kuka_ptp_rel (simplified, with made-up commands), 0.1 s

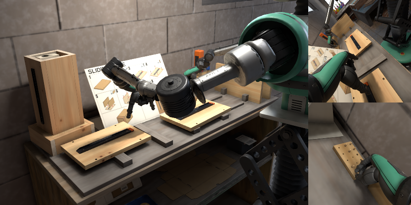R joints 74 39 -93 60 79 -34 7, 644 -247 876, 0 -1 -100, 95 31 0, 0, tips 15 38 124, 24 53 125, 6 51 125, -10 40 63, -22 39 57. L joints 51 54 -44 77 102 -91 -85, 472 300 971, 0 0 -100, 16 99 0, 72, tips 15 13 123, 15 -106 124, 6 -44 74, -10 -40 66, -21 -39 59. Torso joints 341. Base. Camera -309 1041 1454, 64 -67 -38, -73 -68 -3

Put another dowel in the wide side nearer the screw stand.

R: PTP_REL {A1 0.43, A2 0.38, A3 0.08, A4 0.66, A5 -0.16, A6 -0.51, A7 0.31}
R: SET_thumb({thumb_x -0.1, thumb_y 1.2, thumb_z -0.2})
R: SET_middle({middle_x 0.0, middle_y -1.2, middle_z -0.4})
R: SET_ring({ring_x 0.0, ring_y 0.5, ring_z -1.0})
